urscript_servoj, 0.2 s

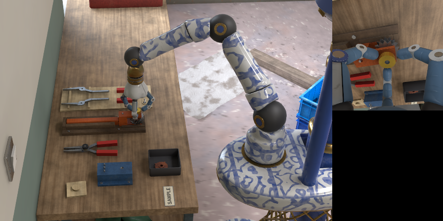R joints 56 40 43 91 -30 62 -145, 505 -221 65, -1 1 -100, -77 64 1, 38, tips 0 -27 132, 24 13 132, -24 13 132. Torso joints 503. Base. Camera 545 1408 1375, -7 -78 -62, -100 8 1
servoj([0.9794, 0.6926, 0.7569, 1.5956, -0.5181, 1.0786, -2.5293])
rq_move(187)
set_thumb([0.000, -0.027, 0.132])
set_index([0.024, 0.013, 0.132])
set_middle([-0.024, 0.013, 0.132])
set_torso([0.503])
set_base([0.000, 0.000, 0.0000])

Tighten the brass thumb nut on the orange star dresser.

servoj([1.0381, 0.7297, 0.8527, 1.5988, -0.5890, 1.0997, -2.8730])
rq_move(210)
set_thumb([0.000, -0.022, 0.132])
set_index([0.016, 0.008, 0.132])
set_middle([-0.015, 0.009, 0.132])
set_base([0.000, 0.000, 0.0001])
